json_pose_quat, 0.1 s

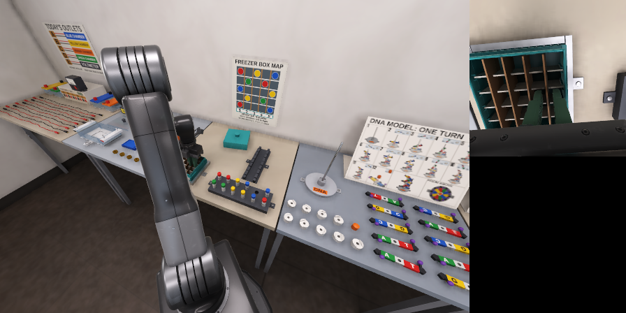R 541 -111 852, 0 0 -100, -76 -65 0, 15. Base. Camera -93 -36 1443, 67 -32 -67, -43 -90 0
{"arm": {"position": [0.541, -0.111, 0.852], "rotation": [0.000, -0.907, 0.421, -0.002], "gripper": 0.015}, "base": [0.000, 0.000, 0.000]}

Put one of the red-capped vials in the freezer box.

{"arm": {"position": [0.541, -0.111, 0.857], "rotation": [0.001, -0.907, 0.421, -0.003]}}
